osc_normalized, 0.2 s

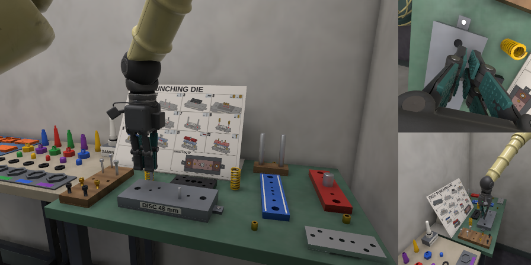R 582 -247 891, 0 2 -100, 98 -21 0, 7. Base. Camera 21 -429 1114, 97 8 -24, 8 -100 0

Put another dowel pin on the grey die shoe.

[-0.025, -0.075, -0.025, 0.000, 0.000, 0.000, 1.00, 0.000, 0.000, 0.000]
